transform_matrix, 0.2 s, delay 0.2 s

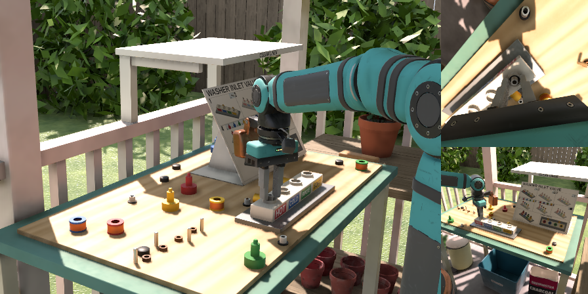R 570 -95 77, -1 0 -100, 0 100 0, 24. Base. Camera -384 609 517, 83 -49 -27, -51 -86 2
matrix: -1.000 0.000 -0.005 0.570 0.000 1.000 0.002 -0.095 0.005 0.002 -1.000 0.077; gripper: 0.024
base: 0.000 0.000 0.000

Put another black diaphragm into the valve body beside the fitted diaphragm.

matrix: -1.000 0.000 -0.006 0.543 0.000 1.000 0.003 -0.085 0.006 0.003 -1.000 0.098
